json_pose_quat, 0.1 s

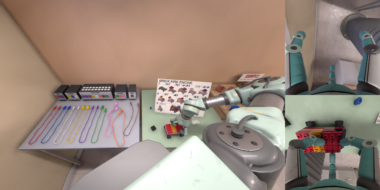R 228 -429 82, 1 -2 -100, -81 -59 0, 43, tips 0 -30 133, 25 14 132, -25 14 132. L 269 408 429, 0 0 -100, 25 -97 0, 142, tips 0 82 147, 71 -41 147, -71 -41 147. Base. Head -31 45. Camera 93 -41 724, 60 -36 -71, -51 -86 0
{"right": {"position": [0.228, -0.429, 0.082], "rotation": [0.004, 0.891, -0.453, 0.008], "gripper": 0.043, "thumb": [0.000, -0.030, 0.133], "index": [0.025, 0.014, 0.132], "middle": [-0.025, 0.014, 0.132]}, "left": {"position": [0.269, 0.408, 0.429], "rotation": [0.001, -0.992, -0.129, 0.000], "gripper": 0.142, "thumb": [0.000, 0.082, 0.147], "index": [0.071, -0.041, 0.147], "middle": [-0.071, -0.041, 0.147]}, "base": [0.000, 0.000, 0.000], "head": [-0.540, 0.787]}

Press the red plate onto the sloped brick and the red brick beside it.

{"right": {"position": [0.227, -0.430, 0.083], "gripper": 0.028, "thumb": [0.000, -0.027, 0.132], "index": [0.022, 0.012, 0.131], "middle": [-0.023, 0.013, 0.131]}, "left": {"position": [0.270, 0.408, 0.429]}}
